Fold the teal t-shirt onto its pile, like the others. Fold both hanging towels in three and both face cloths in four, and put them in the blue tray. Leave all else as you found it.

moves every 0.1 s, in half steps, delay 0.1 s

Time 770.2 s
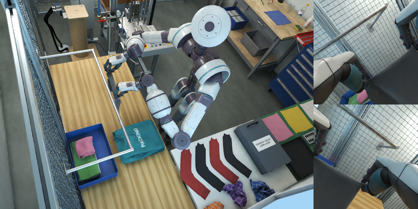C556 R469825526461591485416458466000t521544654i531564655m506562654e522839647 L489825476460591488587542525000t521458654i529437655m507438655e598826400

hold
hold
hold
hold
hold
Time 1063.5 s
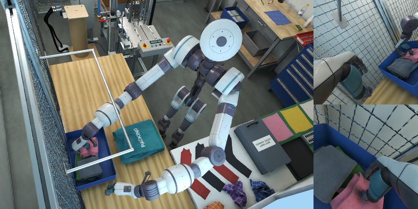C556 R438904403518598507409519464044t521526654i530590654m506591655e518846504 L501849323466594500594534500051t521477653i530406654m506407654e644810371

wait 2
R502502500t500504500i500497500m500496500
R504502502t500506500i500496500m500495500
R506500502i500496500m500495500
R506500504t500506500i500495500m500495500
R506502502t500506500i500495500m500495500
R506502502i500495500m500495500
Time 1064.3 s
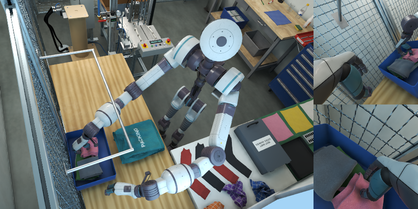C556 R440904403518598507409519464034t521531654i530586654m506585655e518847505 L501849323466594500594534500051t521477653i530406654m506407654e644810371

R506500502t500505499i500495500m500495500
R504500504t500506499i500495500m500495500
R504502502i500495500m500494500
R506500502t500504500i500494500m500494500
R506500502t500504500i500494500m500494500
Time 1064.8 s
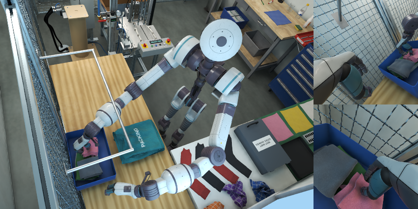C556 R441904404518598507409519464021t521537653i530579655m506578655e518848506 L501849323466594500594534500051t521477653i530406654m506407654e644810371

R506502502t500505500i500493499m500493499
R506502502t500506500i500492499m500493499
R506502502t500507499m500493499
R506502502t500502499i500495499m500493499
R508502502i500499499m500493499
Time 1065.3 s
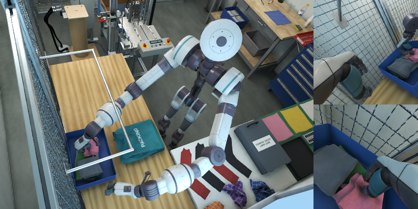C556 R442903404518598507409519464012t522540654i530574655m506571656e519849507 L501849323466594500594534500051t521477653i530406654m506407654e644810371

Rt500508498i500494498m500497498
Rt501518496i500490497m501495497
Rt502525493i499485495m501493496
Rt502525492i499484495m501492496
Rt502524492m500491496
